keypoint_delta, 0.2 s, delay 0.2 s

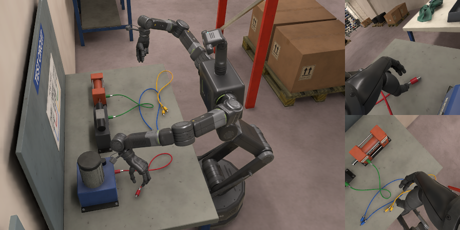R -174 1152 1766, 12 73 -68, -34 67 66, 32, tips 15 23 124, 24 70 126, 6 70 126, -10 41 66, -21 39 59. L -146 1346 1002, -3 98 -20, -95 3 32, 30, tips 15 -24 124, 23 -69 126, 7 -70 125, -10 -40 66, -22 -40 59. Base. Camera 2264, 1 67 74, 100 -1 0

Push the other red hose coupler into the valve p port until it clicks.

R500500500499503503502497497t500499500i499500500m499500500r500500500l500500500 L495550492495500498504499498t500500500i500500500m500500500r500500500l500500500 B500500500
